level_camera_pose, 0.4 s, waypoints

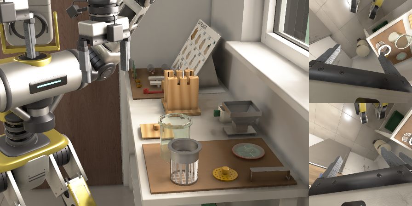R -307 220 808, 0 100 0, 70 0 72, 110. L -113 283 914, 0 100 0, 66 0 75, 110. Base. Camera 1409, 0 37 93, 100 0 0
R423555452500600500570500572110 L472571478500600500566500575110 B500500500

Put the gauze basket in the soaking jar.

L494599491500600500531500595110
